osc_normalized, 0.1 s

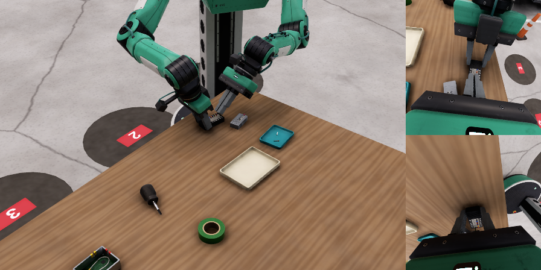R 723 -324 840, -13 31 -94, -93 -36 0, 34. L 705 -265 862, 26 -66 -71, -93 -36 0, 2. Camera 1798 -617 1651, -76 21 -61, 27 96 -2

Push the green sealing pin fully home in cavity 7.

[0.000, 0.000, 0.000, 0.000, 0.000, 0.000, 0.56, 0.000, -0.001, -0.002, 0.000, 0.000, 0.000, 0.93]
